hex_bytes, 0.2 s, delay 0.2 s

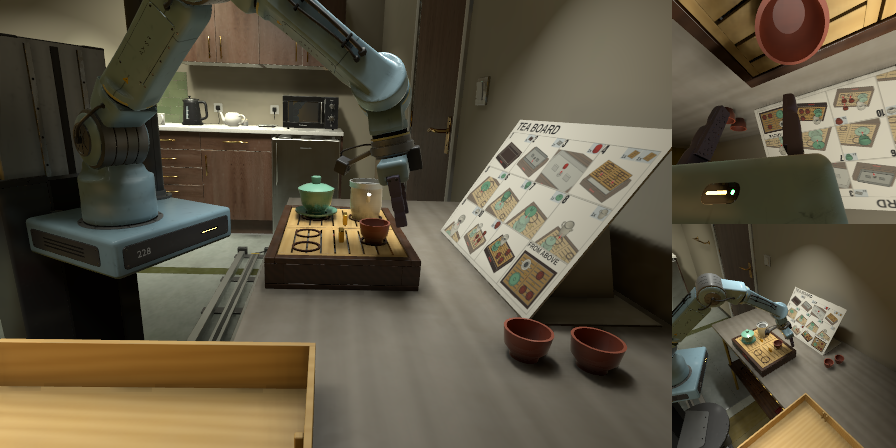R 116 156 644, 24 97 -4, 20 -1 98, 67. Base. Camera 1098, 1 28 96, 100 -3 0

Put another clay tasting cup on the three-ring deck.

6836688AD805765825110800800800
